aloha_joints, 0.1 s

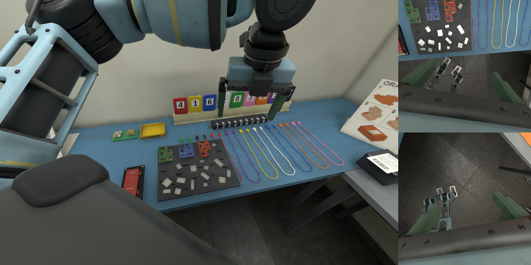R joints 21 117 14 124 120 -86 36, 335 -384 1141, 0 0 -100, 0 -100 0, 110. L joints 139 23 -95 96 111 -94 95, 463 79 1175, 10 4 -99, 38 -92 0, 110. Torso joints 458. Base. Head 29 43. Camera 155 40 1380, 64 35 -68, 48 -88 0
[2.427, 0.402, -1.655, 1.673, 1.937, -1.645, 1.653, 1.00, 0.372, 2.044, 0.240, 2.171, 2.100, -1.505, 0.635, 1.00, 0.458, 0.000, 0.000, 0.000, 0.499, 0.751]

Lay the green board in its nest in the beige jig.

[2.425, 0.406, -1.656, 1.676, 1.936, -1.644, 1.653, 0.67, 0.370, 2.045, 0.241, 2.170, 2.100, -1.504, 0.634, 1.00, 0.458, 0.000, 0.000, 0.000, 0.499, 0.751]
